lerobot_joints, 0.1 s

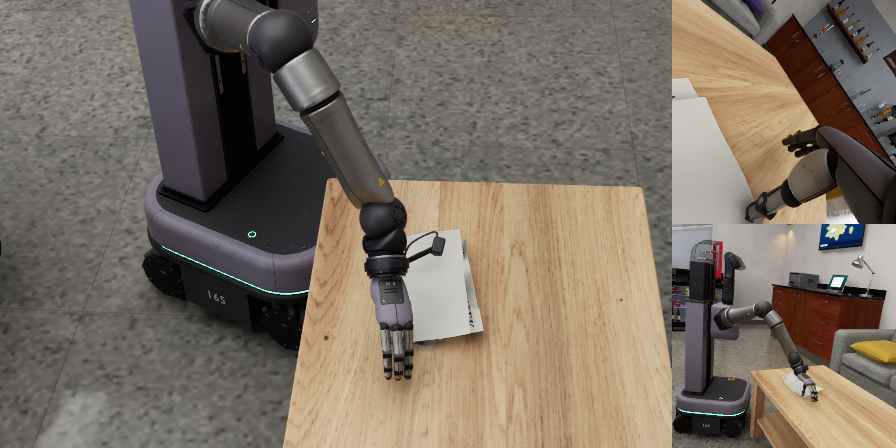R joints 121 29 -2 86 -120 -35 131, 558 -430 454, 9 -19 -98, 60 -78 21, 80, tips 13 -7 104, 18 85 105, 3 85 105, -10 86 102. Torso joints 366. Camera 1108 -1379 1699, -42 61 -67, 85 53 -5
{"j1.pos": 120.8, "j2.pos": 29.4, "j3.pos": -1.8, "j4.pos": 86.4, "j5.pos": -119.9, "j6.pos": -35.0, "j7.pos": 130.8, "grip.pos": 99, "thumb_x.pos": 12.8, "thumb_y.pos": -7.1, "thumb_z.pos": 104.2, "index_x.pos": 17.9, "index_y.pos": 85.3, "index_z.pos": 105.5, "middle_x.pos": 3.4, "middle_y.pos": 85.4, "middle_z.pos": 105.3, "ring_x.pos": -10.4, "ring_y.pos": 85.9, "ring_z.pos": 102.2, "t1.pos": 365.6}

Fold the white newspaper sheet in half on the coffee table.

{"j1.pos": 120.3, "j2.pos": 29.5, "j3.pos": -1.7, "j4.pos": 86.4, "j5.pos": -120.6, "j6.pos": -35.1, "j7.pos": 131.5, "grip.pos": 99, "thumb_x.pos": 12.8, "thumb_y.pos": -7.4, "thumb_z.pos": 104.8, "index_x.pos": 17.8, "index_y.pos": 85.5, "index_z.pos": 105.4, "middle_x.pos": 3.6, "middle_y.pos": 85.2, "middle_z.pos": 105.7, "ring_x.pos": -10.4, "ring_y.pos": 86.1, "ring_z.pos": 102.1, "t1.pos": 365.6}
